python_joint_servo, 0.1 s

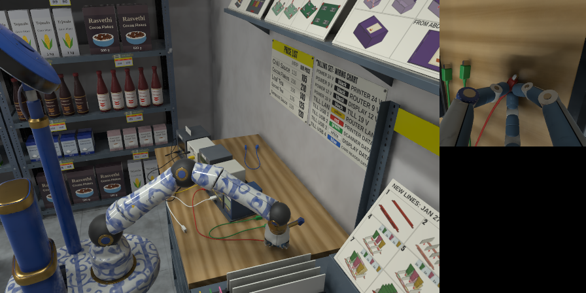R joints 10 51 -35 71 56 74 70, 625 -189 870, 27 37 -89, -52 -72 -46, 4, tips 0 -15 146, 7 4 146, -7 3 147. Torso joints 442. Base. Camera 32 -994 1790, 37 81 -46, 91 -43 -2
arm.servo_j([0.179, 0.883, -0.604, 1.240, 0.985, 1.288, 1.224])
arm.gripper.move(0.004)
arm.move_thumb(0.000, -0.015, 0.146)
arm.move_index(0.007, 0.004, 0.146)
arm.move_middle(-0.007, 0.003, 0.147)
torso.move(0.442)
base.move(0.000, 0.000, 0.000)

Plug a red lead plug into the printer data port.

arm.servo_j([0.088, 0.902, -0.674, 1.183, 0.872, 1.287, 1.346])
arm.gripper.move(0.003)
arm.move_index(0.006, 0.003, 0.146)
arm.move_middle(-0.006, 0.002, 0.146)
